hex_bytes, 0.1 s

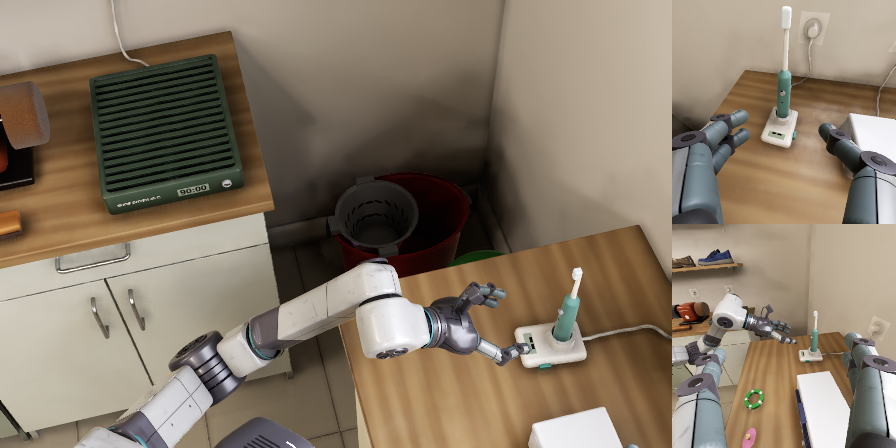R 238 1119 429, -15 21 97, 99 3 15, 126, tips 0 -75 146, 12 74 147, -12 74 147. L 206 1283 730, 80 51 31, 36 1 -93, 77, tips 0 48 145, 12 -47 147, -12 -47 147. Camera 1442, -4 81 59, 100 5 0

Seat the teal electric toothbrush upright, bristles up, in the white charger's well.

done
